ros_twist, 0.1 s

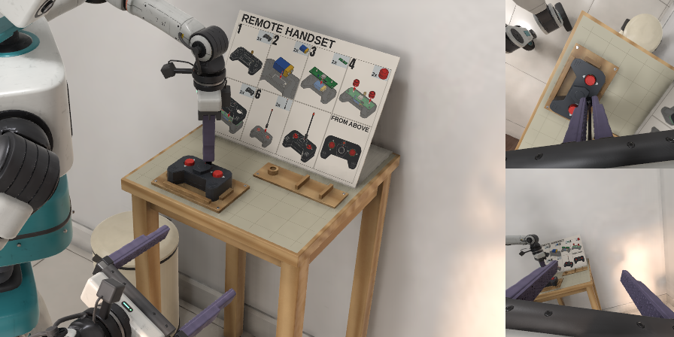R 274 -341 244, 82 56 -7, 50 -78 -38, 128. L 472 210 73, 0 0 -100, 27 96 0, 11. Base. Camera 1 -1267 1051, 30 78 -55, 94 -34 4

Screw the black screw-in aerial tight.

right_twist: {linear: {x: 0.000, y: 0.000, z: 0.000}, angular: {x: 0.00, y: 0.00, z: 0.00}}
right_gripper: {position: 0.128}
left_twist: {linear: {x: 0.000, y: 0.000, z: 0.000}, angular: {x: 0.00, y: 0.03, z: -0.24}}
left_gripper: {position: 0.022}
cmd_vel: {linear: {x: 0.000, y: 0.000}, angular: {z: 0.00}}
